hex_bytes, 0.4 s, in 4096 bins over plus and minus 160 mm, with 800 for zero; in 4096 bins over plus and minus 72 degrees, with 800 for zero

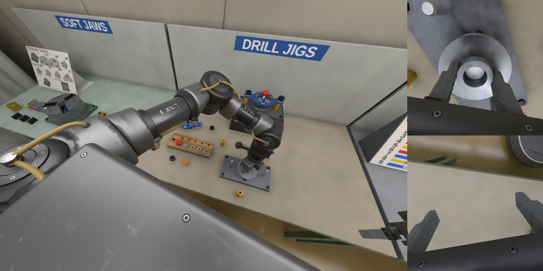R 533 491 4, 0 100 0, -100 0 -7, 110. L 221 650 269, 1 100 0, 80 0 60, 47. Base. Head 27 54. Camera 710, 0 81 59, 100 0 0

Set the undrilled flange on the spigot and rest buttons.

8008008008008008000007FF80B84A800800800A99800800800800800
